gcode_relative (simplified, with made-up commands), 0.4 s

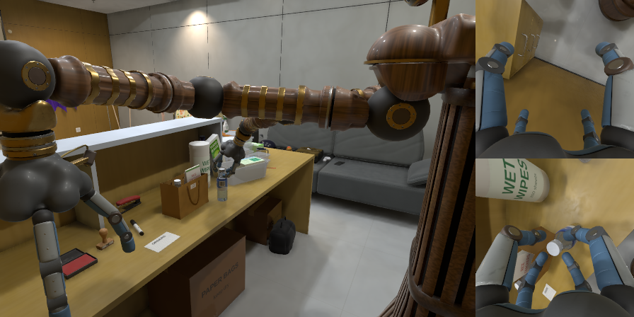R 859 -167 171, 51 4 -86, -78 44 -44, 54, tips 0 -37 178, 37 0 178, 0 37 178, -36 0 179. L 482 804 360, 2 1 -100, -38 -93 -1, 195, tips 0 110 179, 110 0 179, 0 -110 179, -110 0 179. Camera 47 962 643, 51 -81 -28, -84 -54 0

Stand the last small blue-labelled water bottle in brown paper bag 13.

T1 G91 G1 X0.9 Y0.2 Z-1.5 A0.0 B0.0 C0.0 S48.4
T1 M100 (thumb) 0.0 2.5 0.0
T1 M100 (index) -3.0 0.0 0.9
T1 M100 (middle) 0.0 -2.2 0.6
T1 M100 (ring) 3.8 0.0 0.6
